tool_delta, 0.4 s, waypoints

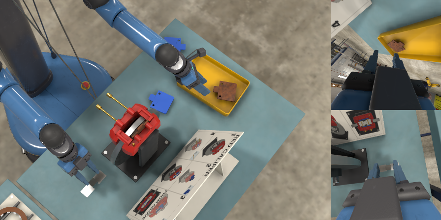R -193 1591 374, 45 82 -36, -63 0 -77, 40. L 203 1581 706, 64 75 -17, -15 34 93, 44. Base. Camera 1716, 4 93 36, 100 -4 0

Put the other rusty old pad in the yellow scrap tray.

R500500500 L514446430503510450500 B500500500
